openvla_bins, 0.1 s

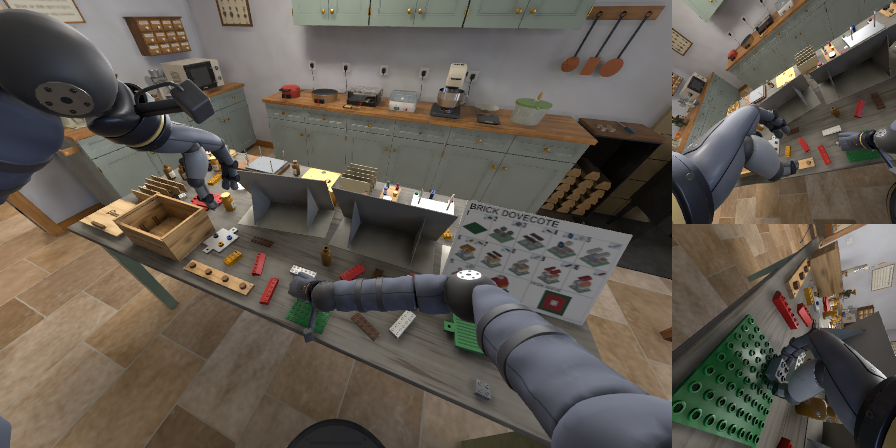R -97 231 754, 15 33 93, -94 -24 24, 31, tips 16 22 124, 22 67 125, 6 67 125, -10 43 56, -22 42 51. L -203 -56 394, 0 73 68, -15 68 -72, 43, tips 15 -18 125, 24 -76 125, 6 -76 126, -10 -40 67, -21 -39 59. Base. Head 0 43. Camera 710, 0 -73 -68

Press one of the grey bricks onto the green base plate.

128 125 125 128 128 128 116 128 127 128 128 131 128 128 130 128 128 126 130 128 126 130 128 128 128 128 128 128 115 128 128 128 128 128 128 128 128 128 128 128 128 128 128 128 128 128 128 128 128
